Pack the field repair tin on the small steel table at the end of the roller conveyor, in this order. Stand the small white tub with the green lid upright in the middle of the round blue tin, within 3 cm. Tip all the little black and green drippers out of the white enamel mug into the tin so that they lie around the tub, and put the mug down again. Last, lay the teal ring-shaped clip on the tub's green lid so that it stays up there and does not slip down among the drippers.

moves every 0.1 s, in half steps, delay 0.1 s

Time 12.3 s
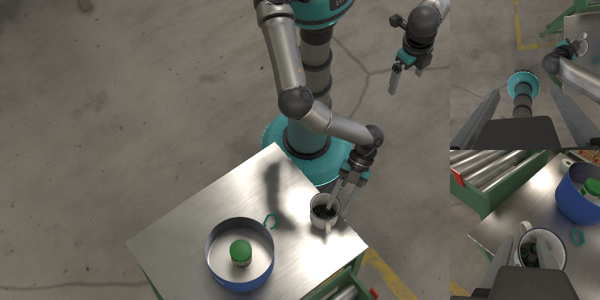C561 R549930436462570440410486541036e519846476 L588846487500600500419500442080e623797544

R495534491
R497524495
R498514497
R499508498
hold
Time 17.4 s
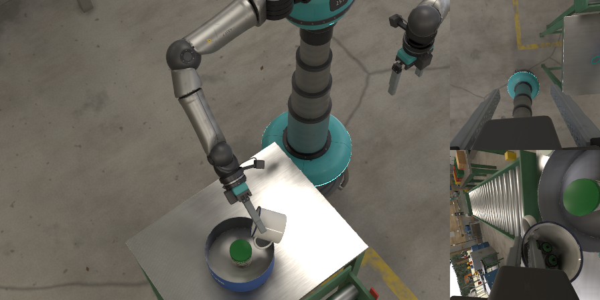C561 R497908413548553430486583554009e449830501 L588846487500600500419500442080e622797544

R477508504492508467500e517502481
R475504505491508468500
R474502506490508467500
R475498505490508467500
R474498506490506467500
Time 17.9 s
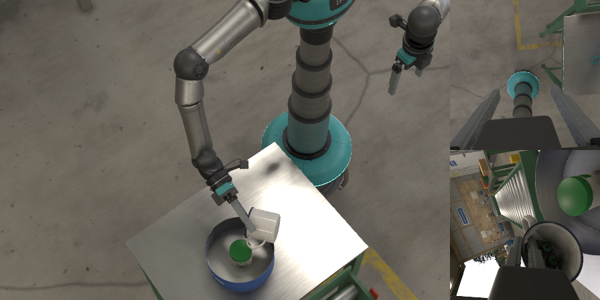C561 R491909414555533424514587548009e454831496 L588846487500600500419500442080e623797544

R475498508490506467500
R476498507488504468500e529552485
R476498507488502468500e526564494
R479500508490500471500e523562503
R483500507491500477500e517556509
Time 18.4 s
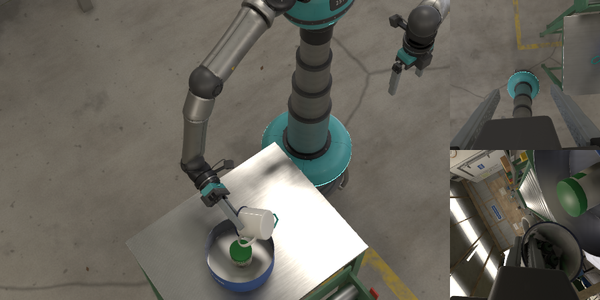C561 R484910416559507420542583538009e462843491 L588846487500600500419500442080e623797544

R487500505495500484500e508542509
R493500504497500490500
R497500502
R500500500499500498500
hold
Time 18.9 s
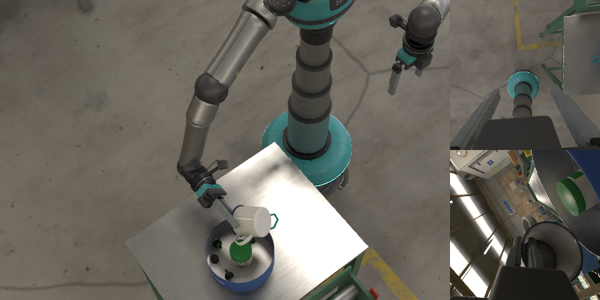C561 R481910417560497420550579535009e465853493 L588846487500600501419500442080e623797544

hold
hold
hold
hold
hold
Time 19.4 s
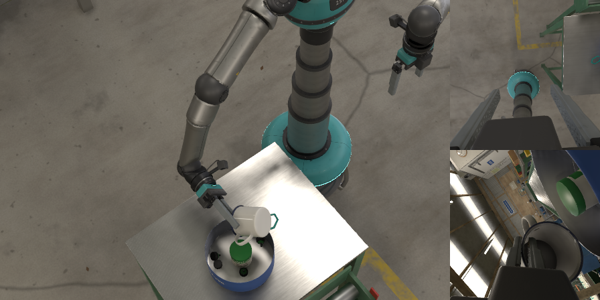C561 R481910417560497420550579535009e465853493 L588846487500600500419500442080e623797544

hold
R500498500
R502498499501500502500
R505498497502500508500
R511498496505500516500
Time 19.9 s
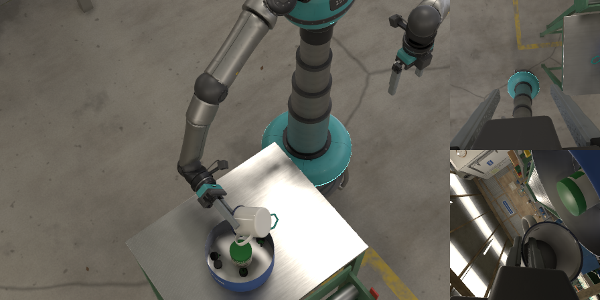C561 R482910417560499420549580535009e465852493 L588846487500600501419500442080e623797544

R519498493509502523500
R524498493510500529500
R525498492512498532500
R525498492510496533500
R526496494510494533500
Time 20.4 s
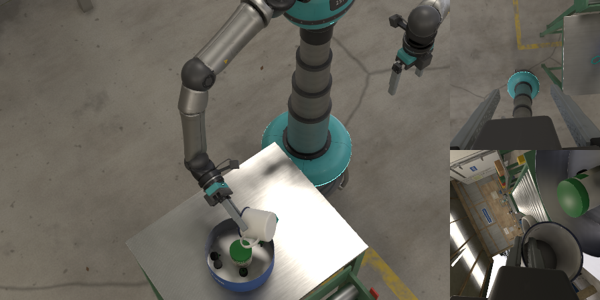C561 R488909415557524421525587543009e456836495 L588846487500600501419500442080e623797544

R526498494511492535500
R528496493511492535500
R526496494510492533500
R525494495508492533500
R520490495508492533500
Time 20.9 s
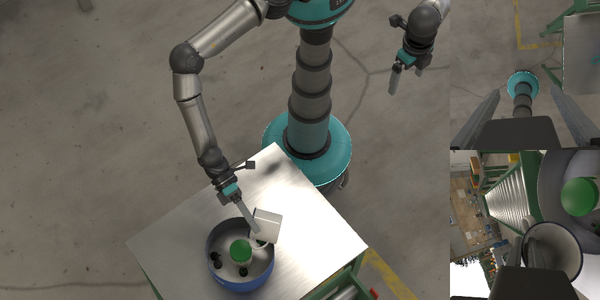C561 R496908413550549428492585552009e450829500 L588846487500600501419500442080e623797544

R519488496508494533500
R520492502507492524500
R516498507505494513500e498502504
R505498501502498508500
R505494497501500509500
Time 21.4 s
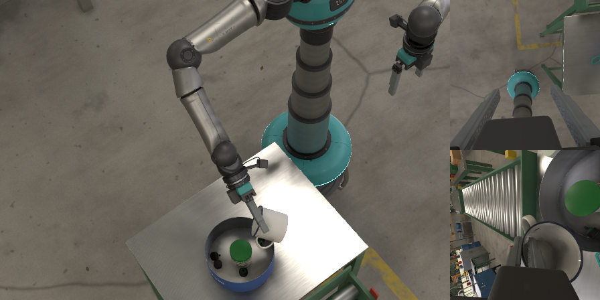C561 R499906413543562434473579556009e449828501 L588846487500600501419500442080e623797544

R506494499501500509500
R507496500501500509500
R507496500501500509500
R511494503503498512500
R527492507504494523500
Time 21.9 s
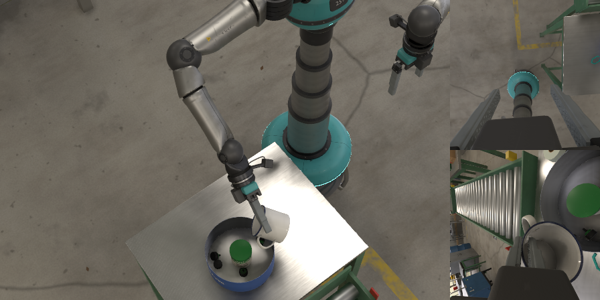C561 R501905413537567436464574557009e450829501 L588846487500600500419500442080e622798544

R543490514505492532500
R554490517504492535500
R562494522505492536500
R564496525505492536500e543490451
R564496525504492535500e554488450
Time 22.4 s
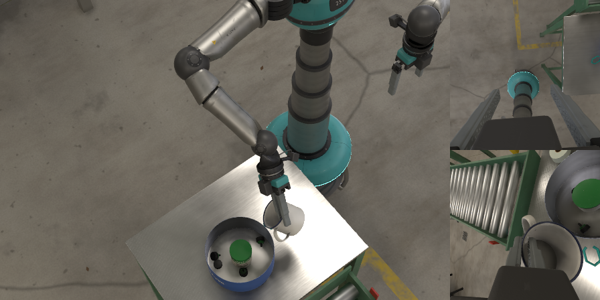C561 R516903418517579441438555556009e457828492 L588846487500600501419500442080e622797544

R564498525502492536500e562488447
R564504530502492536500
R564504530502490536500
R560510532502490536500
R558518531501492537500
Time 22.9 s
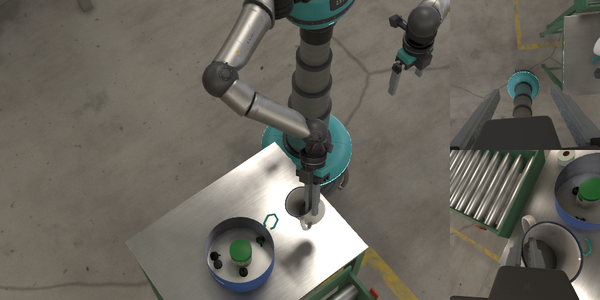C561 R534903426494582443419529550009e478826478 L588846487500600501419500442080e623797544

R551530528500492535500
R545546525500492535500
R537562523500492535500
R530574519499492533500
R525582518499492533500
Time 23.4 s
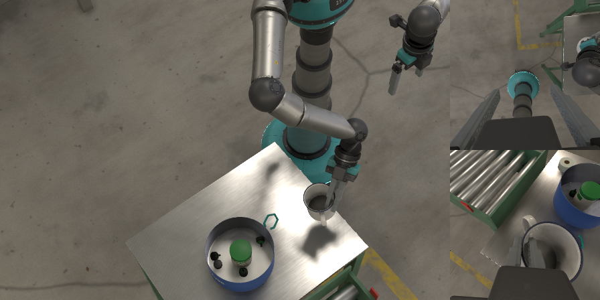C561 R544915432474577442411503545009e501831473 L588846487500600500419500442080e623797544

R520580514499492526500
R513572511499494517500
R507560508499498510500
R505544504500498504500
R501524502
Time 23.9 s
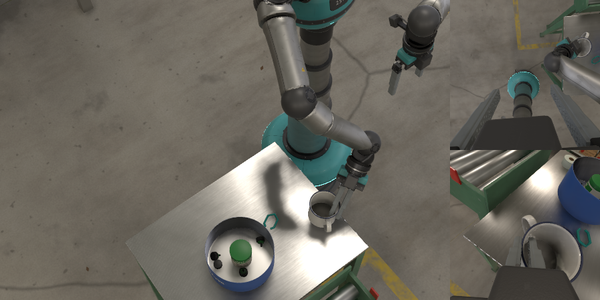C561 R549936434462570439410487541009e522848477 L588846487500600500419500442080e623797544

R500510500
hold
R500500500500500500527
hold
hold
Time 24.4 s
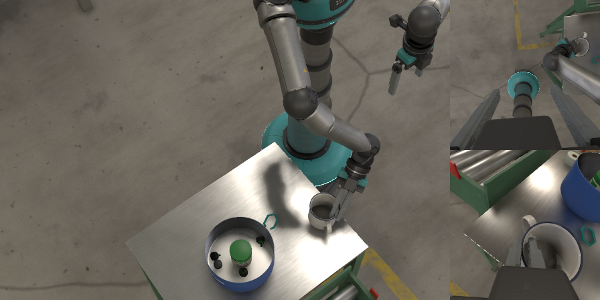C561 R549937434463570439409487540018e522849478 L588846487500600500419500442080e623797544

hold
hold
hold
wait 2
R502488503
R503474505
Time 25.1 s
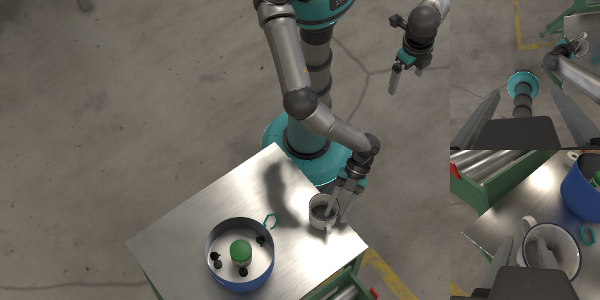C561 R549937434463570439409487540036e522849478 L588846487500600501419500442080e623797544

R500458507502502499500
R492448510503502498500
R471448510508502493500
R450456509513502490526
R424472505517504485500
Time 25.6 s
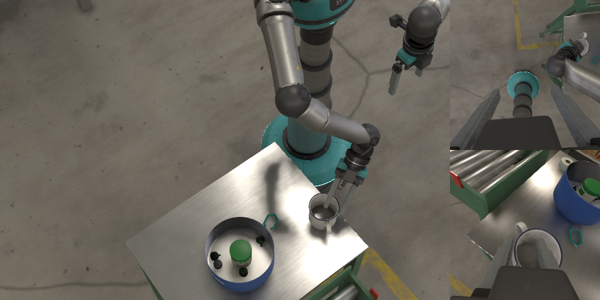C561 R546926437464573442409488541036e515840474 L588846487500600501419500442080e623797544

R407488504520504483500e381460503
R397496503522504482500e373464517
R399498502524506481500e375482532
R400502503524506481500e378492544
R406510502522504482500
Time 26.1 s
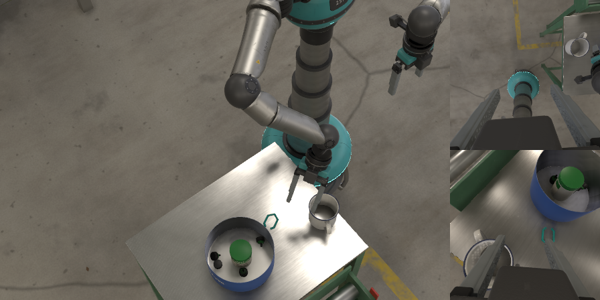C561 R519922438477589461410495543062e476830479 L588846487500600500419500442080e623797544

R427530502519504484500
R447548501513504487500
R470562501511502491500
R487566501509502495500
R497552502505500497500
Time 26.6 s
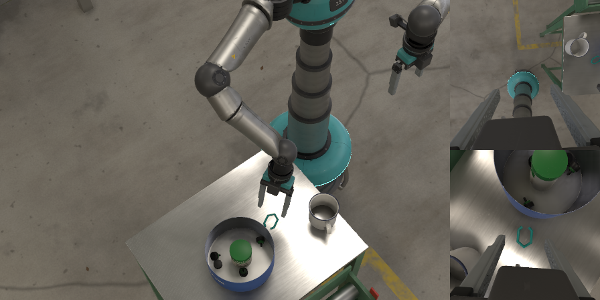C561 R504932438487596474410500545062e468832484 L588846487500600500419500442080e622798544

R499534503
R501516502
hold
R499500498
hold
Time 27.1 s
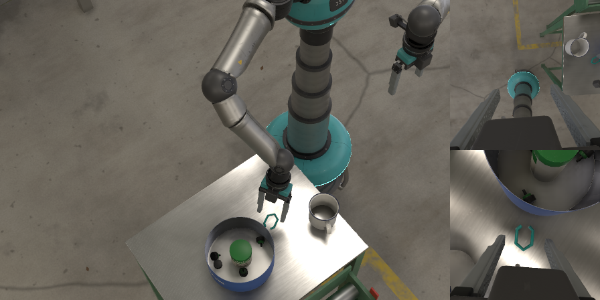C561 R504940439489596476410500545062e472835482 L588846487500600500419500442080e622798544

hold
R500508500
R500516500502500499500
R500526500
R500534500
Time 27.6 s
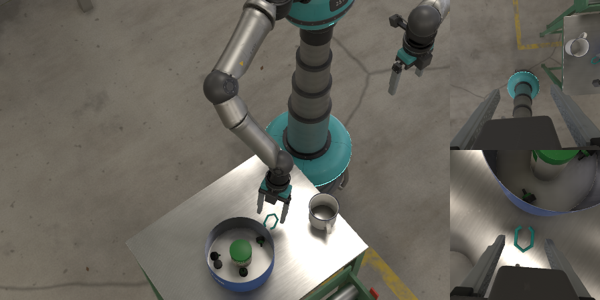C561 R503944438489597477411501545062e473837482 L588846487500600500419500442080e622798544

R500536500501500502500
R500530500
R500520500
R499510498
hold
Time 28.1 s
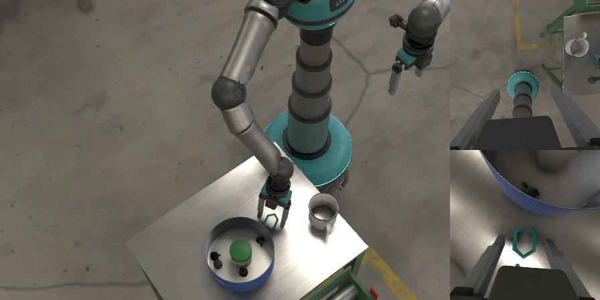C561 R503951438488597477411500545062e477841480 L588846487500600500419500442080e622798544

hold
R500500500500500500496
hold
R500500500500500500496
hold
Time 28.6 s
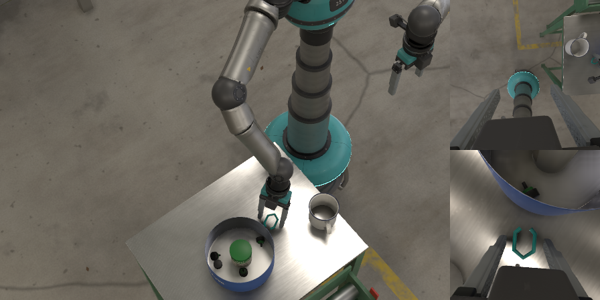C561 R503951438488597477411500545055e477841480 L588846487500600500419500442080e622798544

R500500500500500500496
hold
R500500500500500500496
hold
R500500500500500500496
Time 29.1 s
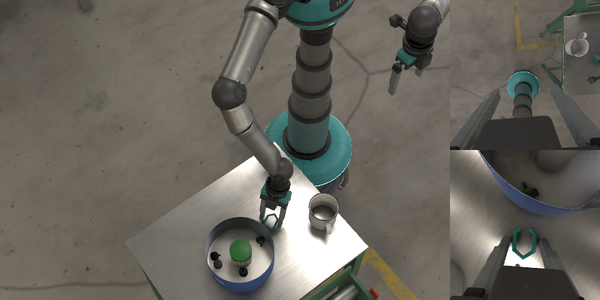C561 R503951438488597477411500545046e477841480 L588846487500600500419500442080e622798544

hold
R500500500500500500496
hold
R500500500500500500496
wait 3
R500490500
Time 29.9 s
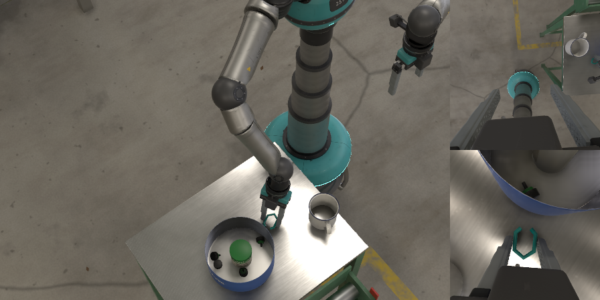C561 R503951438488597477411500545038e477841480 L588846487500600500419500442080e622798544

R500476500
R500456500
R499438498
R498420497
R496414493
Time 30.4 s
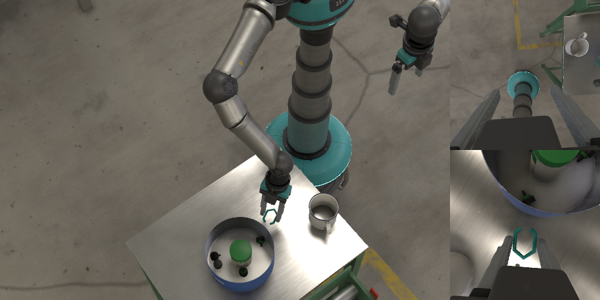C561 R503939438488597477410500545038e472836482 L588846487500600501419500442080e622798544

R487424482
R476440468
R462464451
R449484437
R444498429
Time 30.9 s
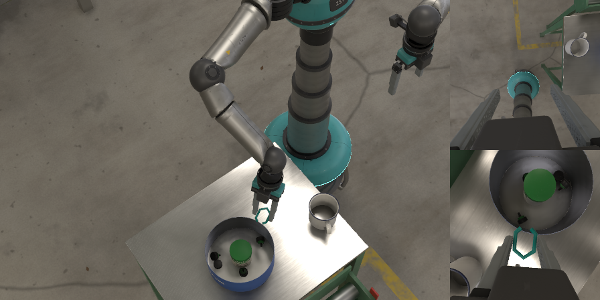C561 R495923427489597478410500545038e465830486 L588846487500600500419500442080e622798544

R442504425
R446504432
R455504443
R469502460
R480500474
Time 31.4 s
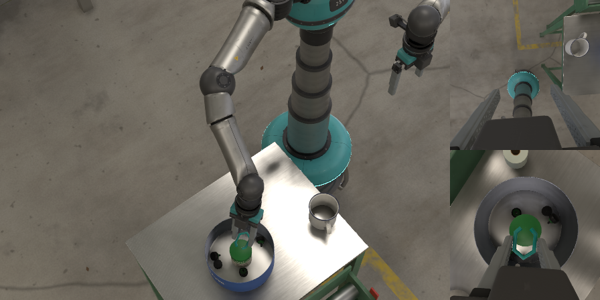C561 R483924412489597478411500545038e471833483 L588846487500600500419500442080e622798544

R490500487
hold
hold
hold
R500506500
R499512498501502502500
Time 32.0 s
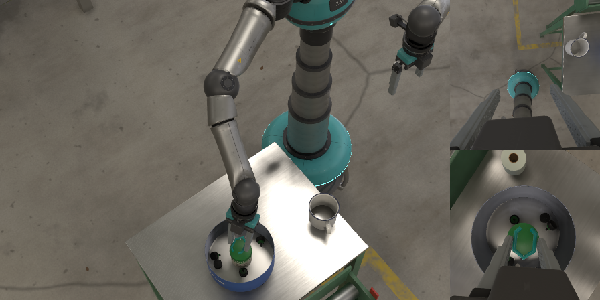C561 R481924409489597477410500544038e473834481 L588846487500600500419500442080e622798544

R501520497
R502526496500500500500
R502528496
R501526497
R500516500
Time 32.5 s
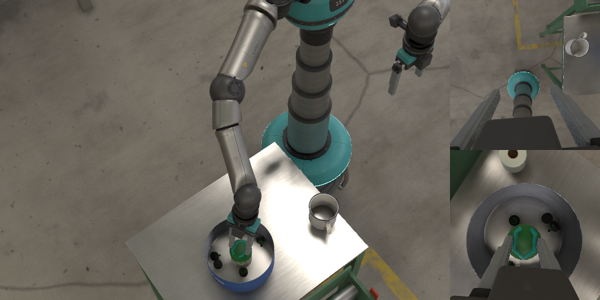C561 R481929409488597478411500545038e477838480 L588846487500600500419500442080e622798544

R500508500
hold
R500502500500500500518
hold
hold
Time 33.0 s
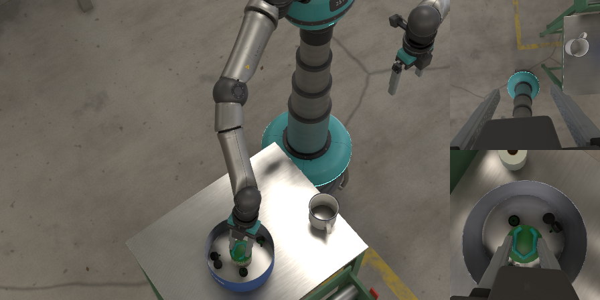C561 R481932409488597477411500545038e478840480 L588846487500600500419500442080e622798544

hold
hold
hold
hold
hold
hold
